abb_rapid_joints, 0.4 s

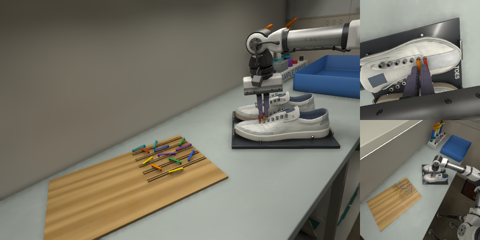R joints 93 96 -90 102 -86 91 -115, 609 -342 894, -4 -3 -100, 83 56 -5, 5. Torso joints 605. Base. Camera 261 297 1212, 71 -58 -40, -67 -72 -14
MoveAbsJ [93.0,95.6,-89.9,102.3,-85.6,91.5,-114.9], vmax, fine, tool0;
g_MoveTo 5.4;
Set_torso [605.0];
Set_base [0.0,0.0,0.0];

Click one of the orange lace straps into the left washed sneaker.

MoveAbsJ [92.8,94.8,-91.0,102.1,-86.6,90.6,-115.0], vmax, fine, tool0;
g_MoveTo 0.3;
Set_base [-0.1,-0.1,0.0];
